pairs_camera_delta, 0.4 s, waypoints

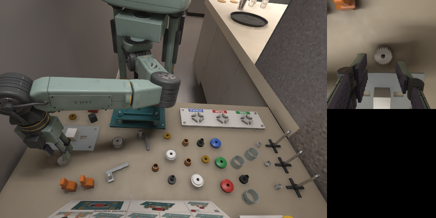R -335 134 528, -9 67 74, -100 -3 -8, 43. Base. Camera 571, 9 -68 -73

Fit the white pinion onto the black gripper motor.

position x=-4 y=+15 z=+13 rotation rx=-0.7 ry=+0.1 rz=+0.8 | base forward=+0 left=+0 turn_left=+0.0
